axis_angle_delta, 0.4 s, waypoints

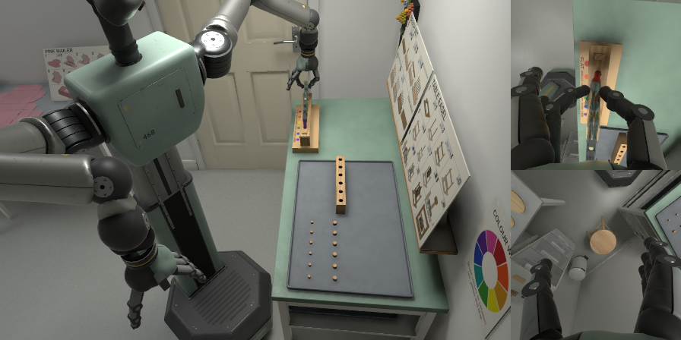R 488 -275 423, 0 0 -100, 0 100 0, 126, tips 0 -75 145, 23 74 147, 0 74 147, -23 74 147. L -28 753 178, -5 -4 -100, 79 61 -6, 12, tips 0 14 144, 23 -79 145, 0 -16 146, -23 -79 145. Base. Camera 932 -333 1114, -57 43 -70, 69 71 -12

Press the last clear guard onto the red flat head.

right position: 0.0 0.2 0.1; rotation: -0.99 0.11 0.05 0.1
left position: 0.0 0.1 0.4; rotation: -0.95 -0.11 -0.29 0.1; gripper: 1.7; thumb: 0.0 0.4 0.0; index: 0.0 0.0 0.0; middle: 0.0 -0.2 0.0; ring: 0.0 0.0 0.0
base: 0.0 0.0 0.0
